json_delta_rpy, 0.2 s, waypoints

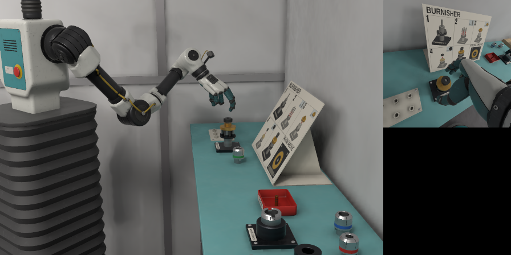R 550 -382 173, 33 3 -94, -1 -100 -4, 73, tips 15 3 124, 23 91 125, 6 91 125, -10 40 66, -21 39 60. Base. Camera -884 -1444 578, 73 63 -27, 65 -76 -2

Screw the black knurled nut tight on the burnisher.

{"arm": {"position": {"x": 9.1, "y": 43.5, "z": 18.8}, "rotation": {"roll": -0.7, "pitch": -15.4, "yaw": 6.4}, "thumb": {"thumb_x": 0.0, "thumb_y": -0.2, "thumb_z": 0.0}, "index": {"index_x": 0.0, "index_y": 0.2, "index_z": 0.0}, "middle": {"middle_x": 0.0, "middle_y": 0.2, "middle_z": 0.0}, "ring": {"ring_x": 0.0, "ring_y": 0.0, "ring_z": -0.4}, "little": {"little_x": 0.0, "little_y": 0.3, "little_z": -0.7}}}
